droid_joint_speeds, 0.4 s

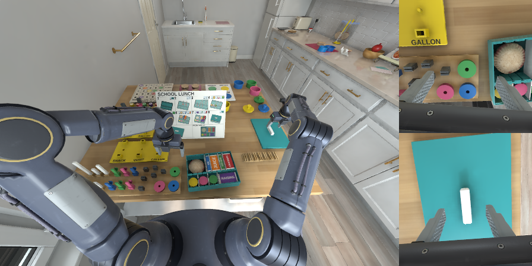R joints 22 58 -11 37 -3 67 -28, 641 -502 73, 19 0 -98, 1 -100 0, 64. L joints -20 22 0 110 -23 57 27, 402 123 150, 0 0 -100, -12 -99 0, 100. Torso joints 541. Base. Head -2 49. Camera 52 -4 692, 66 -2 -75, -3 -100 0

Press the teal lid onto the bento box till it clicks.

[0.00, 0.01, 0.00, -0.01, 0.00, 0.01, 0.00, 0.47, 0.18, -0.21, -0.11, 0.04, 0.03, 0.05, -0.12, 0.10, 0.000, 0.000, 0.000, 0.000, 0.00, 0.00]
